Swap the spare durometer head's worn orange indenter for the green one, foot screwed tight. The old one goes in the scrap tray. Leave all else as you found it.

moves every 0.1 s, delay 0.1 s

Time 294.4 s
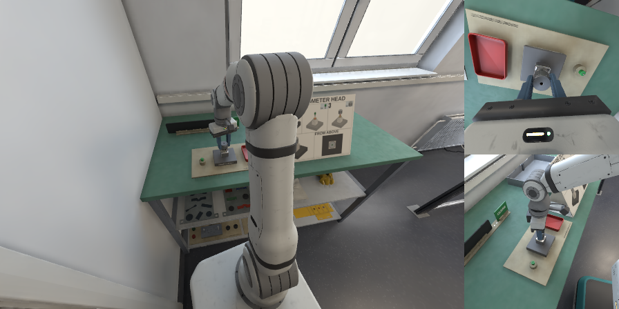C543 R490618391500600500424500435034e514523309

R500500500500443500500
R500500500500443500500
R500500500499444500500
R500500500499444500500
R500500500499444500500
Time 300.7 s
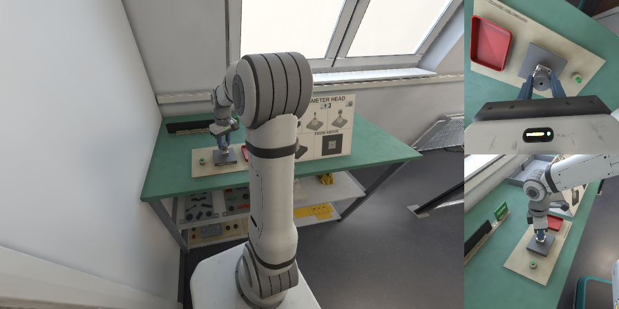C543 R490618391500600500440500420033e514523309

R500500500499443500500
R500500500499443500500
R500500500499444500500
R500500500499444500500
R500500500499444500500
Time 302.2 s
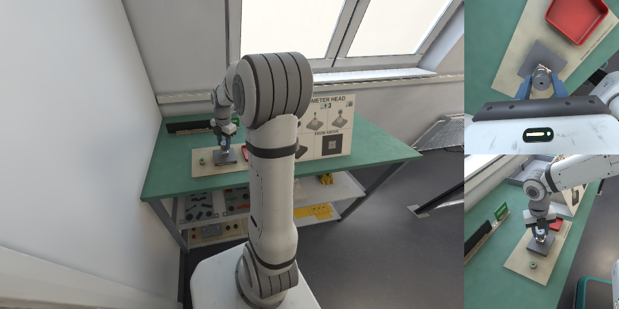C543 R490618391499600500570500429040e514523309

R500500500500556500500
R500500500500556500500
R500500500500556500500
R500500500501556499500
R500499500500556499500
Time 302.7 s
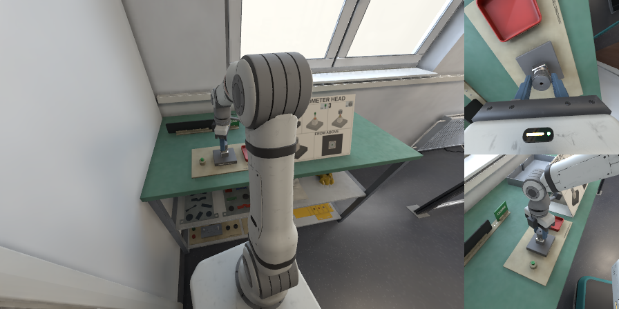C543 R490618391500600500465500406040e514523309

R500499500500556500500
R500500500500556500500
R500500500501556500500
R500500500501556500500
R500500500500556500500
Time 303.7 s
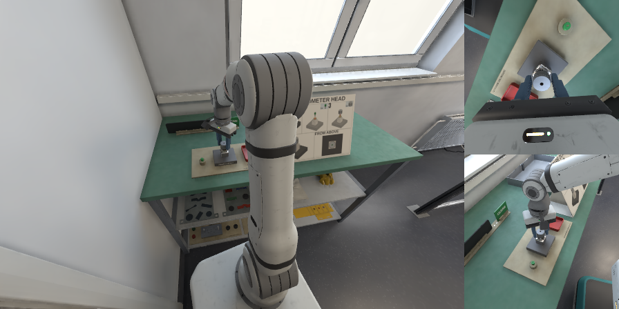C543 R490618391500600500428500569040e514523309

R500500500500556499500
R500499500501556500500
R500500500501555500500
R500500500500549500500
R500500500500541500500
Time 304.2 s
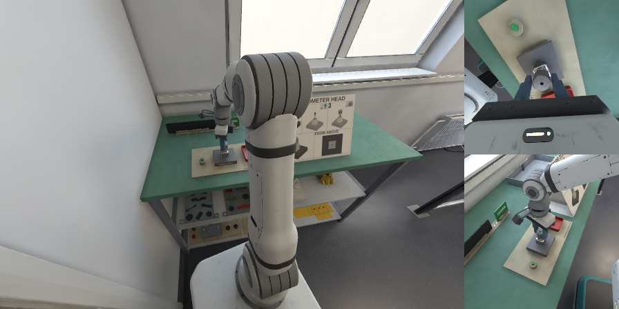C543 R490618391500600500530500595040e514523310

R500499500500524500500
R500499499500509500500
R500500500
R500500500500500500460
hold
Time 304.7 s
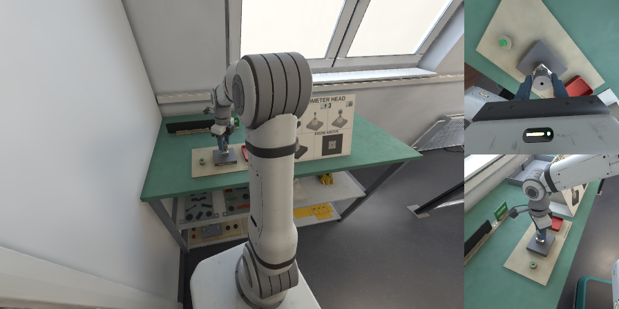C543 R490618391500600499550501587040e514523310

R500500500
hold
hold
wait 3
R500500500500477500500
R500500500500454500500
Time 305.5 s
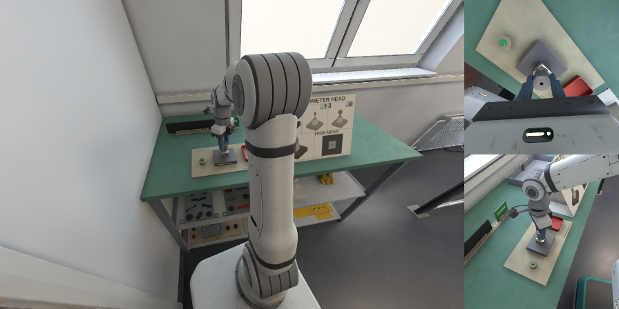C543 R490618391500600500550500587033e514523310

R500500500500445500500
R500500500500445500500
R500500500500444500500
R500500500499444501500
R500500500499444501500
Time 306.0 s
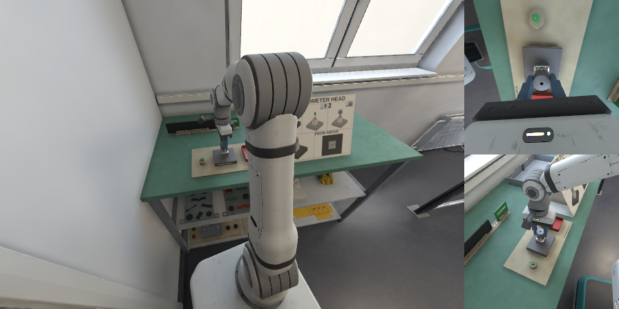C543 R490618391500600500450500586033e514523309

R500500500499444500500
R500500500500443500500
R500500500499443500500
R500500499499444500500
R500500499499444500500
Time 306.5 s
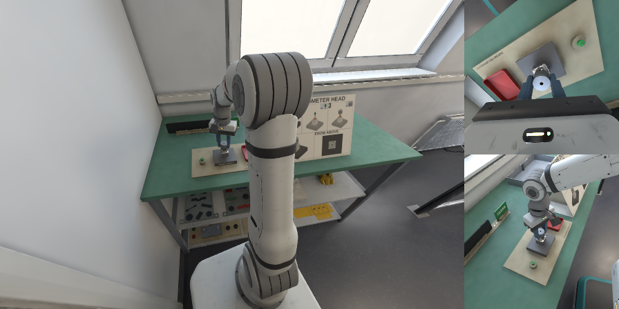C543 R490618391500600500401500510033e514523309

R500500500499444500500
R500500500499444500500
R500499500499444500500
R500499500499444501500
R500499500499443501500
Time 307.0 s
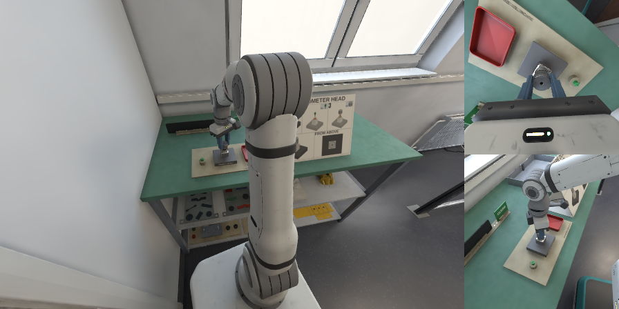C543 R490618391500600500449501414033e514523309

R500498500499443501500
R500498500499444500500
R500498500499444500500
R500498500499444500500
R500498500499444500500
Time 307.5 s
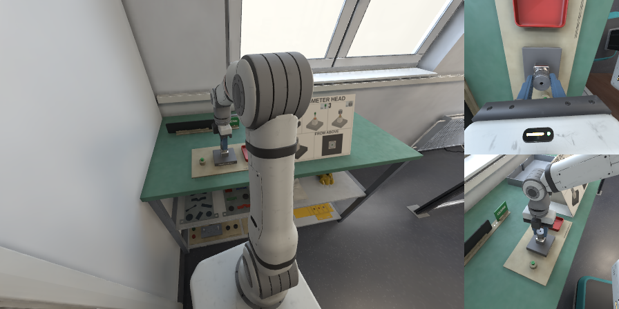C543 R490617391500600501549500413033e514523309

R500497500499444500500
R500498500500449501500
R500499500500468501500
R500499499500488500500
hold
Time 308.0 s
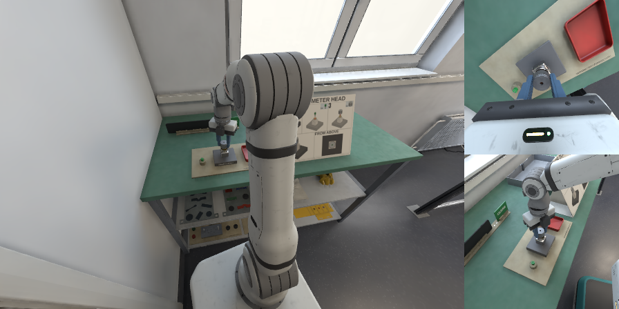C543 R490617391500600500597500475033e514523309

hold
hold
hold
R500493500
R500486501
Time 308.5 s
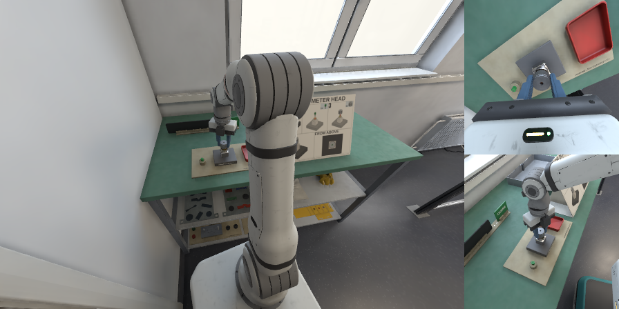C543 R490616391500600500597500475033e514523308

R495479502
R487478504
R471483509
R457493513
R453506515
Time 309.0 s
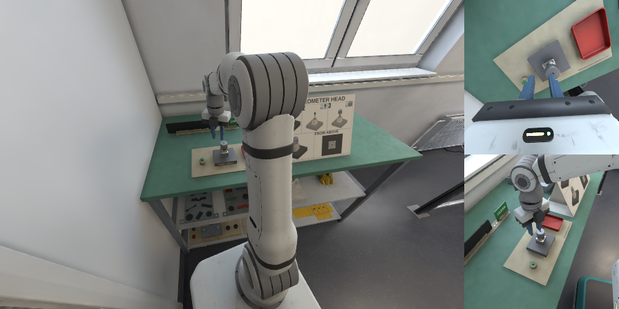C543 R481607394500600500597500475024e512523309

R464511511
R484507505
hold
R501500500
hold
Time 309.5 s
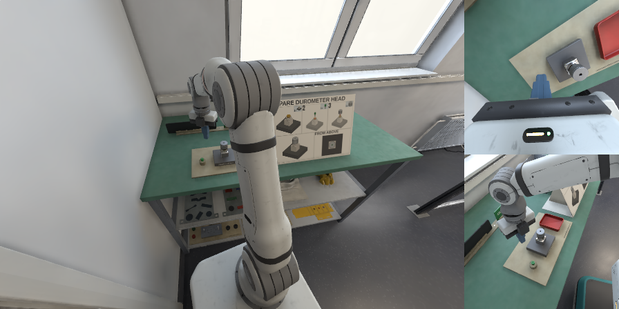C543 R469610397500600500597500475000e506527316

R500499500500500500540
R503493498500500500540
R508488497500500500540
R522487493501500500540
R537490488501500500532
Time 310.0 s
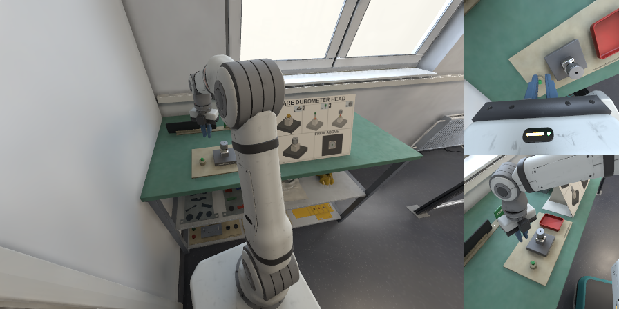C543 R473606396500600500597500475023e509525313

R541494486
R535498488
R524501493
R515502495
R507502498
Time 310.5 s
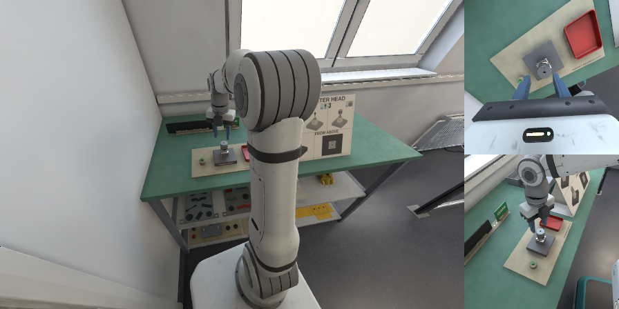C543 R489605391500600501597501475046e515522306

R503501499
hold
R500500500
hold
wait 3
R499505500501500500497
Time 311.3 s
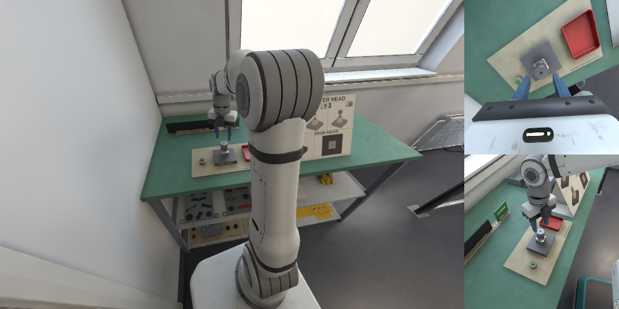C543 R490606391500600501597500475046e515521305

R499510500502500499497
R499516501
R500519501
R500519501
R500516500501500500500
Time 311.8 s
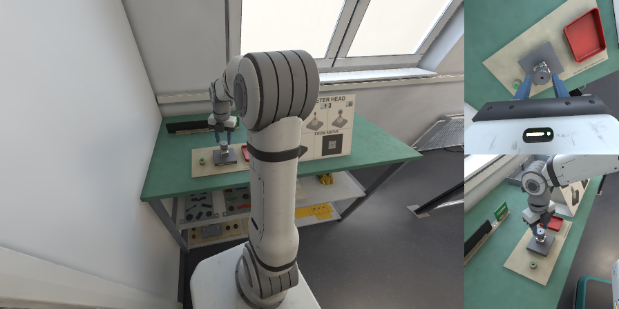C543 R490614391501600503597500475043e514522307

R500511500
R500507500
hold
hold
hold
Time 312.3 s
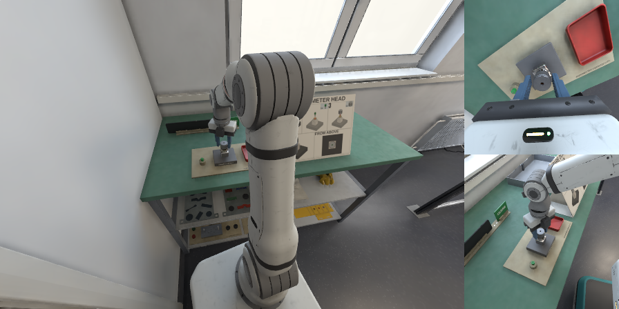C543 R490617391501600503597500475043e514522308

R500499500500500500460
R500500500500500500460
R500500500500500500460
R500500500500500500466
hold
hold
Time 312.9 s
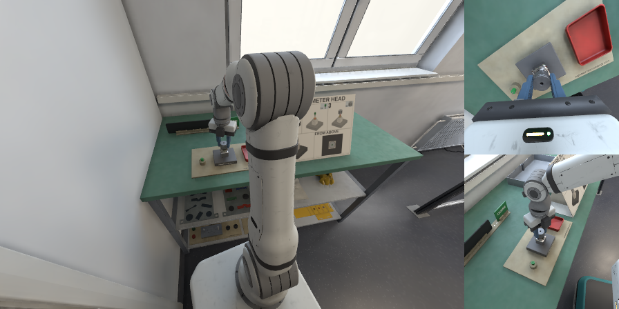C543 R490617391501600503597500475033e514522308

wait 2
R499499500
hold
R499498500
hold
R499497500
hold
R499496500
R500497500
R500498500
hold
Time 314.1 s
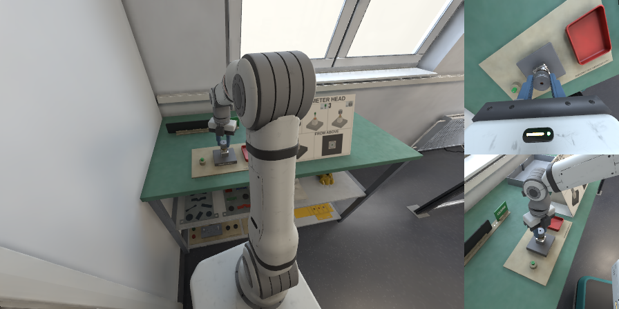C543 R490616391501600503597500475033e514522308

hold
hold
R500493500
R499486500
R495479501
R487476504
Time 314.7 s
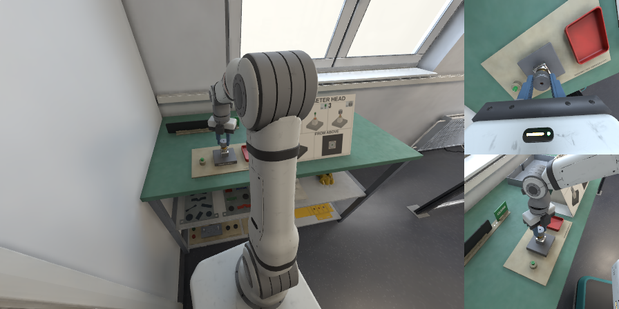C543 R489613391501600503597500475033e515522307

R471482509499500500500
R458492514
R453507516499500500500
R456518513499500501500
R468531509499500501500
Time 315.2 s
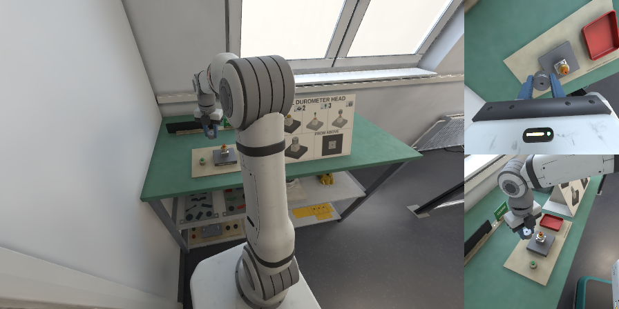C543 R473607396501600502597499475033e508525313

R481539506499500501500
R491538503
R496531500
R499520499
R501512500
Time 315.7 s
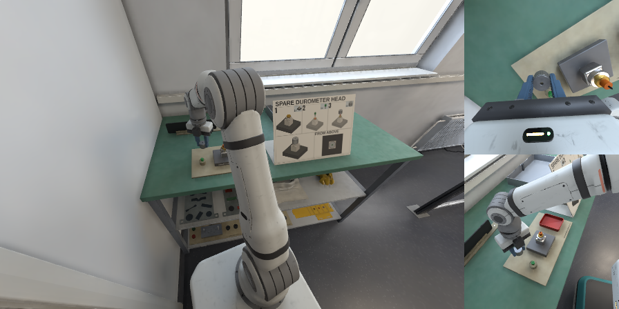C543 R463627399500600500597500475033e501532323

R501505500
hold
hold
hold
R500505500
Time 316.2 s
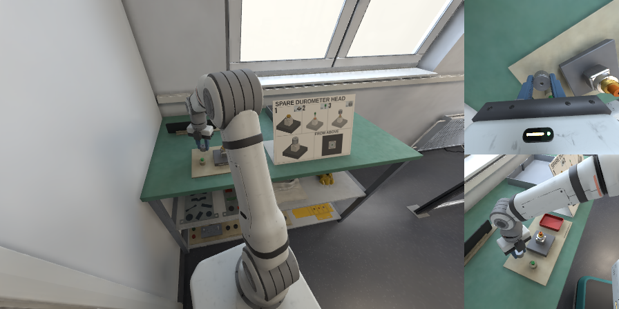C543 R463629399500600501597500475033e501532323

R500510500
R500514500
R500515500
R500512499
R500507499499500500511
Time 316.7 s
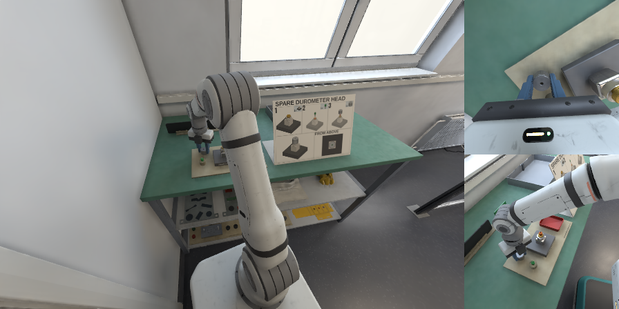C543 R463635399500600501597500475033e500533325

R500503500
hold
R500500500
hold
hold
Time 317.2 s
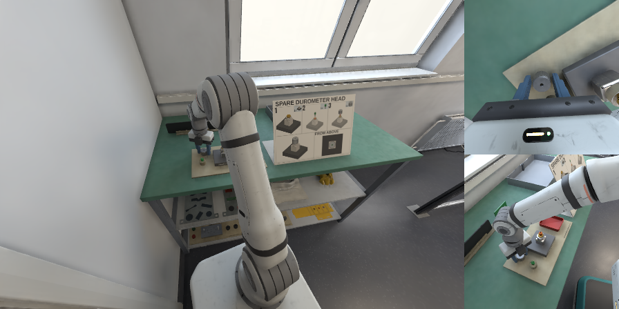C543 R463636399500600500597500475044e499534326

hold
R500493500
R500486500
R501473500
R502463499500500500484
R508457497
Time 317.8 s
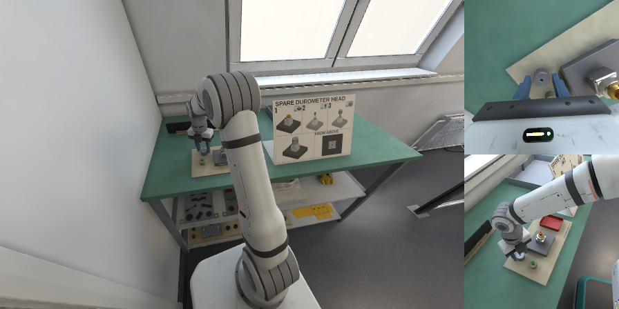C543 R463628399500600500597500475044e501531323

R516456495
R527462492
R535472489
R539484487500500500500
R538493488
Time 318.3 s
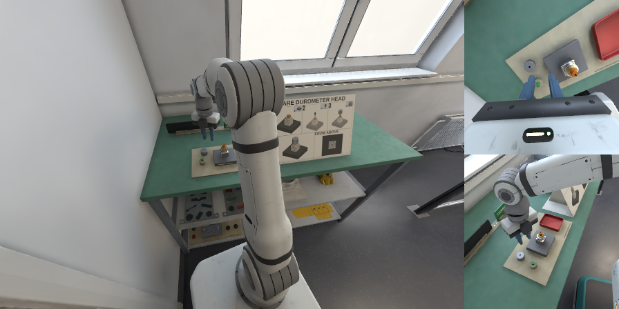C543 R476609395500600500597500475028e510524312

R532499490
R524502492
R515504495
R508505497
hold
